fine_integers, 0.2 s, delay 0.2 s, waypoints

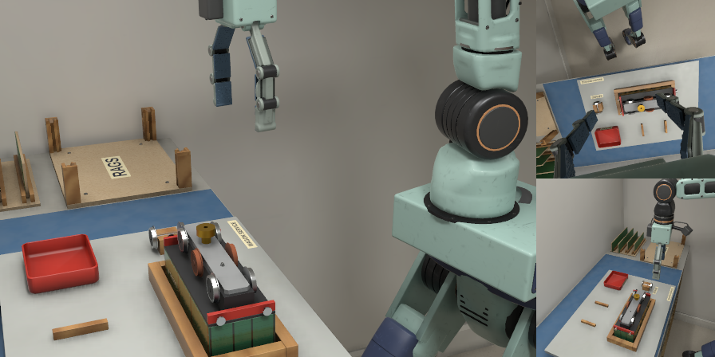R 400 -102 279, -1 1 -100, 16 99 0, 120. Base. Camera 938 696 568, -55 -75 -37, -81 59 0
40015,-10162,27868,-2444,-31236,-74,12037,0,0,0

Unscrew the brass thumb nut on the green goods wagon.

43398,-8915,25868,-11241,-29204,-19,5211,2,-9,0
